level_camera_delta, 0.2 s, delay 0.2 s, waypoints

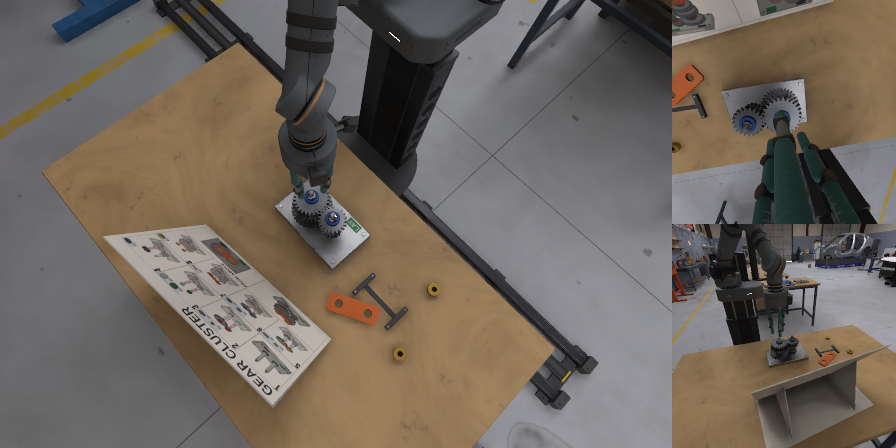R -28 779 357, 0 100 0, -97 0 22, 42. Base. Camera 953, 3 94 33, 100 -3 0

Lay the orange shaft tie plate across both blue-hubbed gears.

R500498500500500500500 B500501500
